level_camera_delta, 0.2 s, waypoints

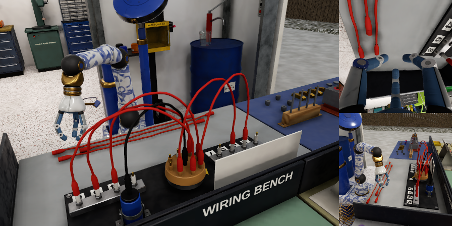R -371 470 783, -11 95 -29, 12 -28 -95, 37, tips 0 -27 147, 23 13 146, -23 14 146. Base. Camera 592, -2 45 89, 100 4 0

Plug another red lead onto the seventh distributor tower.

R491510522505490515500t500500500i500500500m500500500 B500500500
